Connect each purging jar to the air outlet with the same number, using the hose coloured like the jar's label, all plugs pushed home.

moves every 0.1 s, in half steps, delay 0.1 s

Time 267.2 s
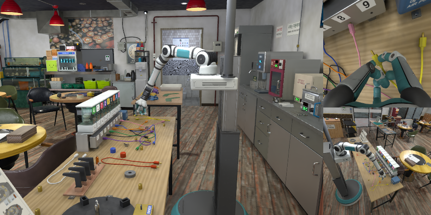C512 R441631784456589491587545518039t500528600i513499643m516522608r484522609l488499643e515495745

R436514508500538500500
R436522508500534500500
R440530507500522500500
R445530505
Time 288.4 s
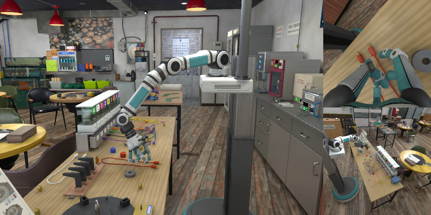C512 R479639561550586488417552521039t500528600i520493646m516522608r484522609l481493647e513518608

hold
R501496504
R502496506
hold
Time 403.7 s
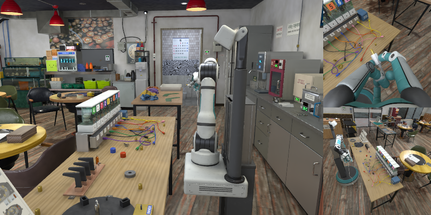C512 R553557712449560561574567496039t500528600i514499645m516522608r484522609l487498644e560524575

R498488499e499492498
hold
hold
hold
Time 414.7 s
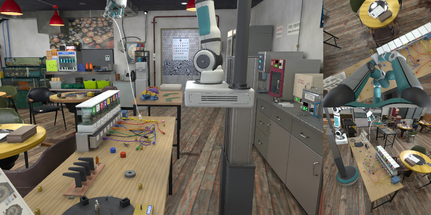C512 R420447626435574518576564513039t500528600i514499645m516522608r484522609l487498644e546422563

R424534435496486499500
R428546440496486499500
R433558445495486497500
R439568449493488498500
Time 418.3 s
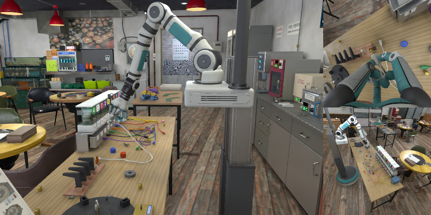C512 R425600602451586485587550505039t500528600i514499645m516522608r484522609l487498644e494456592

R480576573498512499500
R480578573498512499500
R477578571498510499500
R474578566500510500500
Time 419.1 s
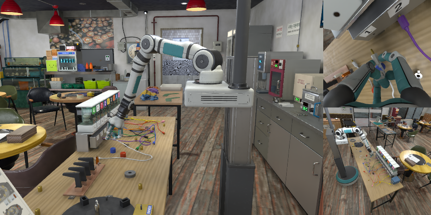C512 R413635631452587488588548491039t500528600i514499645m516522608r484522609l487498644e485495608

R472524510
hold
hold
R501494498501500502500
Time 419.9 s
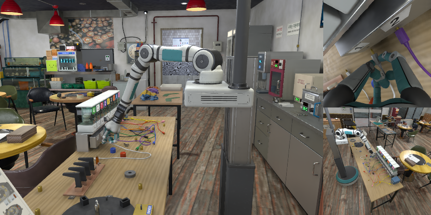C512 R407639634451586489587548492039t500528600i514499645m516522608r484522609l487498644e484500608

hold
R504498499
hold
hold
hold
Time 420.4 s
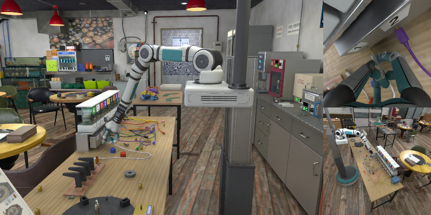C512 R408640634451586489587548492039t500528600i514499645m516522608r484522609l487498644e484500609

R496494495500502500500
R493494492500504500500
R491494492
R493498498
R494498500
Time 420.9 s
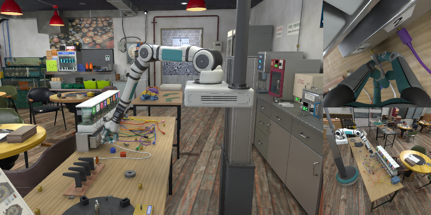C512 R406639633451587490587548490039t500528600i514499645m516522608r484522609l487498644e483499607

R494498500
R494496500501500504500
R496498499500500506500
R496498499
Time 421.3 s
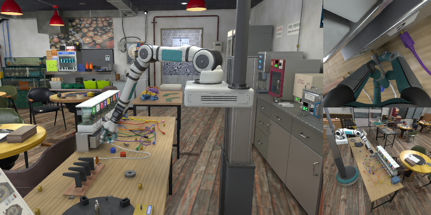C512 R404639633450586490587549490039t500528600i514499644m516522608r484522609l487498644e483500607

R494498502501502502500
R494496500
R494496500
hold
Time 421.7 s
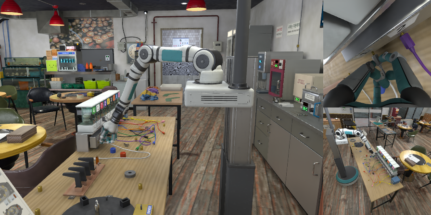C512 R403639633448585490586551489039t500528600i514501644m516522608r484522609l487500643e483501607

hold
R494498500
R492498500
R489496499
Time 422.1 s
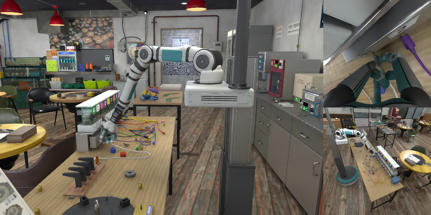C512 R403639633449585490586551489039t500528600i514502644m516522608r484522609l487502643e483501607

R487496500
R487496500
R491498498
hold
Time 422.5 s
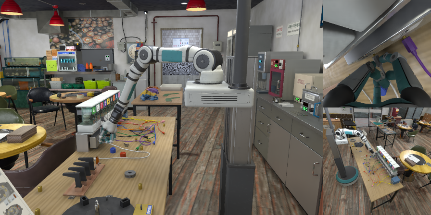C512 R401639633449585490586550489039t500528600i514503643m516522608r484522609l487503642e482502607

R492498500
hold
hold
Ri504497499l496497499
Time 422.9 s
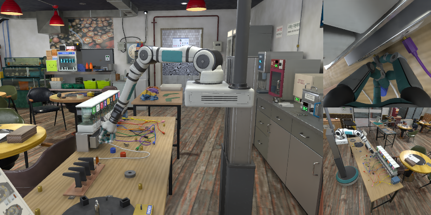C512 R401639633449585490586550489039t500528600i514504643m516522608r484522609l487503642e482502607

Ri508495500l492496500
Ri508494500l492495500
Ri508495499l492495499
Ri504496502l495495502
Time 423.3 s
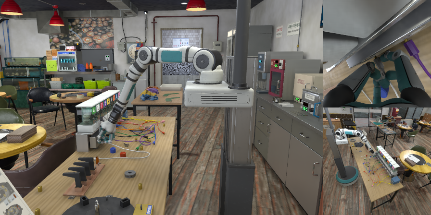C512 R400639633448585490586551489039t500528600i520499643m516522608r484522609l481500641e482502606

Ri500496503l499496504
Ri496497503l504498503
Ri496498502l504499502
Rl502499502
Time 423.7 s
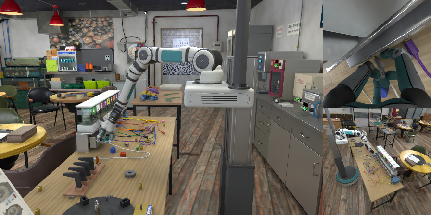C512 R400639633448585491585551489039t500528600i521495645m516522608r484522609l479495645e482502606

Ri499499501
Ri499498502
Ri499497502
R504494499501498502500i499497502
R514474498499496504500i499496501
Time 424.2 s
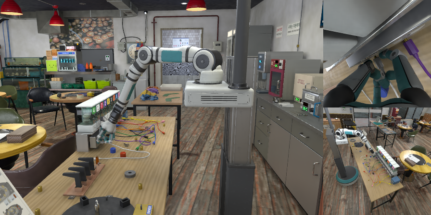C512 R400639633448585491586551489039t500528600i519495647m516522608r484522609l480494646e482502606

R526452496500496508500i499496500
R532444495501500516500i500500499
R532446495500504521500i501502499
R535444498500504515500
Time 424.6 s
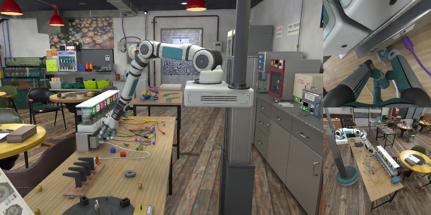C512 R404630633442581490582557491039t500528600i518491648m516522608r484522609l480494647e485493608

R532444497500504506500i501502499
R520464498
R508488498
hold
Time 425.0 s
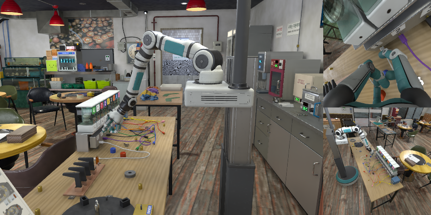C512 R410620632437577492577562488039t500528600i519494646m516522608r484522609l480494647e489482608

hold
Rt500496511i504499500m495493503r505493503l497498500
Rt500484530
Rt500477534r505493503
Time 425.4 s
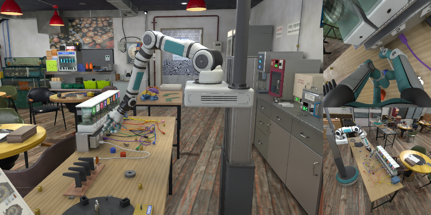C512 R410620632437577492577562488034t500526606i521494646m514519610r486519611l479493646e489482608

Rt500484518m494494502r505493502
Rt500484511m493494502r507494502l499500500
Rt500484507m495493502r506493501
Rt500481509m495493501r506493501
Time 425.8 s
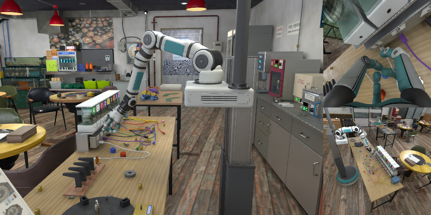C512 R410620632437577492577562488011t500508630i523493646m510513615r490513615l477492647e489482608

Rt500478511m495493501r505494501
Rt500479510m496495502r504496503
Rm496498503r503498504
Rm497500504r502500505
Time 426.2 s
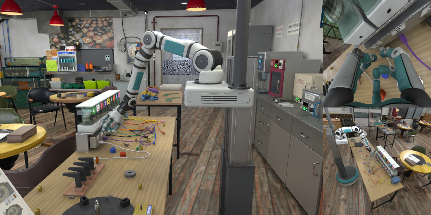C512 R410620632437577492577562488007t500483643i523493646m507506618r493506619l477492646e489482608

Rm498501505r502501505
R502500499m498501505r501502505
R500514500502500506500m499502505r501502505
R498530499501500510500m500502505r500502506
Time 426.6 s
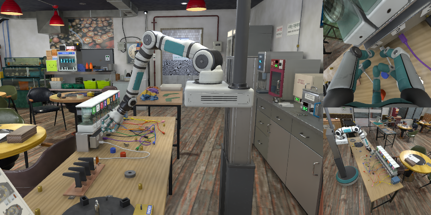C512 R410620632436577492577563489013t500476646i523493646m507507626r493507627l477492646e488483609

R497530497499502517500m500502505r500502505
R498522499501506523500m501502505r499503505
R498526501502510520500m501502505r498503506
R496530499502510512500m501503505r498503505
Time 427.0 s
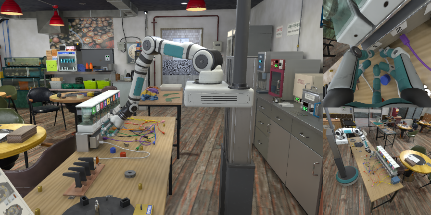C512 R409626632428569493569571487016t500476646i523493646m507510632r492510633l477492646e488490610

R498520499500506506500m502503505r498503505
Rm502503505r498504505
R502498499500502500500m502503505r498504505
Rm502503505r497504505
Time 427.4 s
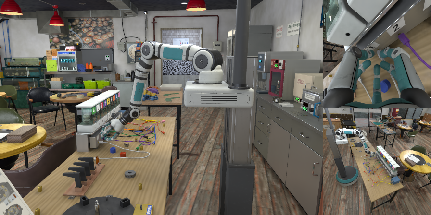C512 R408630633424565497564575484023t500476646i523493646m510514639r489515641l477492646e486495611

Rm503504505r497504505
Rm503504505
hold
R499508498r499501501
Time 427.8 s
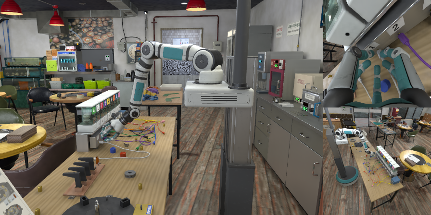C512 R408631632424565497565575484030t500476646i523493646m513518645r486519646l477492646e486495611

R494526500
R491538498501498502500m500501500
R492536500
R496526499500500500500
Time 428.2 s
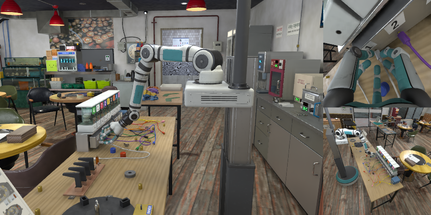C512 R406637632424565497564575484033t500476646i523493646m514519647r486520647l477492646e485503611

hold
R502500499
hold
hold
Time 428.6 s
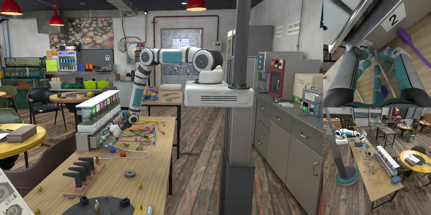C512 R406639633424565497564575484033t500476646i523493646m514520647r486520647l477492646e485505611

hold
R502500499
R504500499500502500500
hold
R502496499
hold
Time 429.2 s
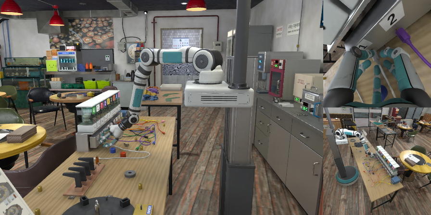C512 R406640633424565498564575483033t500476646i523493646m514520647r486520647l477492646e485505611

Ri491503500m495492500r505492500l509503500
Ri485504494m491487494r509488495l515505494
Ri484505493m491486493r510486493l516505493
Ri484505491m490486491r511486490l516505491
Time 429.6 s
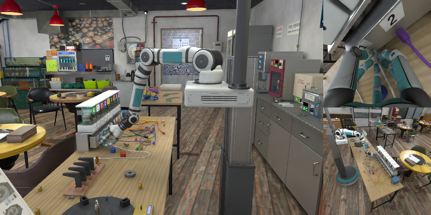C512 R406639633424565498564575484017t500476646i514496644m508510643r492510644l486495644e485505611

Ri484505490m491487491r510487490l517505489
Ri483506488m490487490r511487488l517506488
Rm490489490l517507488
Rr511489489
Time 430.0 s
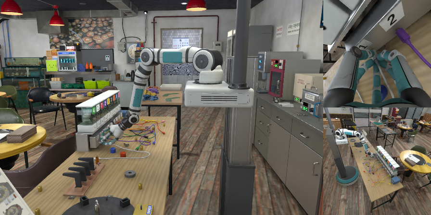C512 R406639633424565498564575483013t500476646i513494644m507506642r493507642l487494644e485505611

Rm490491491
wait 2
R494498500
R487500500
R481498499
R475498501
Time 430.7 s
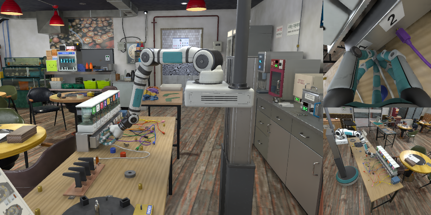C512 R406640633424565497564575483013t500476646i513495643m507507642r493507642l487495643e485505611

R471496502
R470496503
R471496502
hold
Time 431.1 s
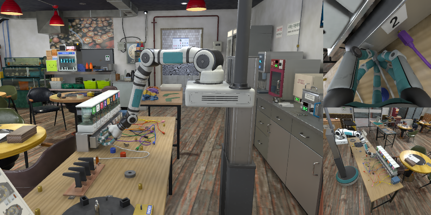C512 R403640633424565497565574483014t500476646i513497642m506509642r494508642l487497642e484506610

Rt500501500
Rt500502500
R482496501
R492496500t500502499
R504496501
R504496501
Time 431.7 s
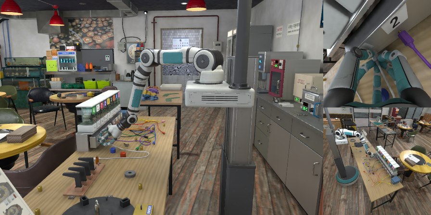C512 R404640633424565498564575483014t500476647i514497643m507509642r494509642l488497642e484506610

hold
hold
Rt500498501i509497500m505507500r495507500l491497500
hold
R502496499i509497499m505508500r495508500l491497499
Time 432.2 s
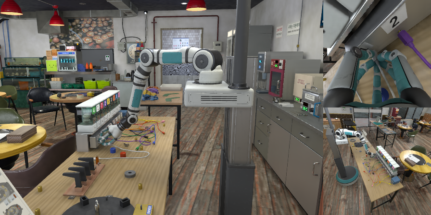C512 R404640633424565497564575483014t500476646i514496643m507509642r493509642l487496643e485506610

Ri509497499m505508499r495508499l491497499
Ri505498502m505508502r494508503l494498502
Rt500501500i502499504m503505504r496505504l497499504
Ri497500503m501501504r499501504l502501503
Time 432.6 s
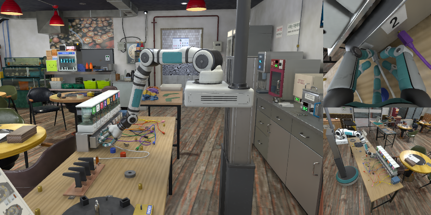C512 R404640633424565498564575484031t500475647i525492642m513518641r487518641l476492642e485505610

Ri498500503m500499503r500500503l502501503
hold
hold
R508470498502492501500r500499500
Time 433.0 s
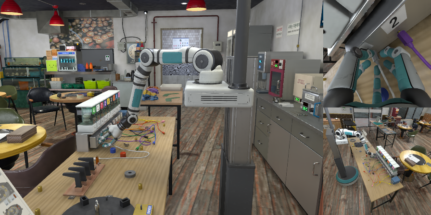C512 R404640633424565498564575483034t500476647i524492647m515520646r485521646l476492647e485505610

R515444500502486501500
R516440506505492503500
R517452516507500502500
R517468543509506503500
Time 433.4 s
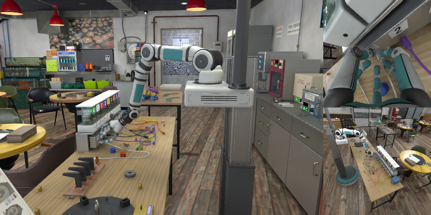C512 R407630634423564495564576490033t500476647i524492647m515520646r485520646l476493647e487495612

R517486570512510505500
R517502576510508505500
R512512567510504505500
R501532539509502503500
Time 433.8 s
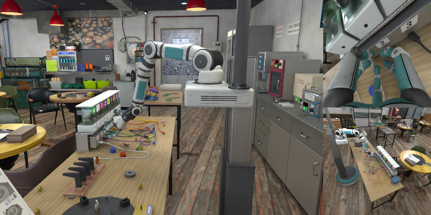C512 R409627646421562504561578491033t500476647i524492647m515520646r485520646l476493647e491496616

R493548512507500502500
R489550499
R491540498
R496522499
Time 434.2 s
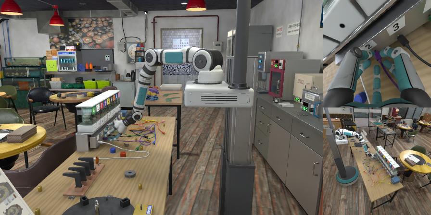C512 R408638652420560506560580495033t500476647i524492647m515520646r485520646l476493647e491509618

hold
hold
hold
Ri491503500m494493500r506493500l509503500
Ri486505495m491488495r509489496l514504495
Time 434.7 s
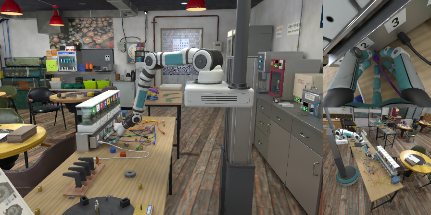C512 R408640652420560507560580495033t500476647i524492647m515520646r485520646l476493647e491510618

Ri484505493m490487493r510487494l516505493
Ri483506491m490486491r510486491l517505490
Ri483505489m491487491r509487491l517505489
Ri483506488m490488490r510487489l517506488
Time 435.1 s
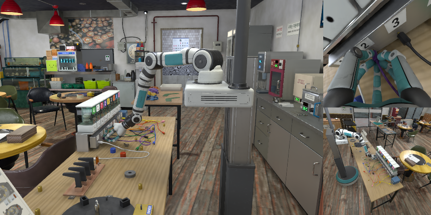C512 R407640652420560507560580495014t500476647i514495644m507508642r493508643l487495644e491510618

Rm490489490r511487488
Rr511489489
Rm490490491
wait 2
R495498497
R487498498
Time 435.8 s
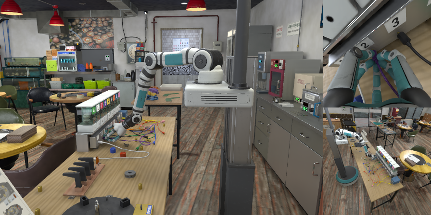C512 R407640652420560507560580495012t500476647i513494644m506506641r494506642l487494644e490510617

R483498499
R477498501
R473496500
R469496501
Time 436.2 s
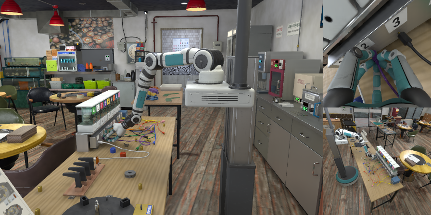C512 R407640652421560507560580495012t500476647i513495643m506507641r494507641l487495643e490511617

Rt500500499
hold
hold
R494494500
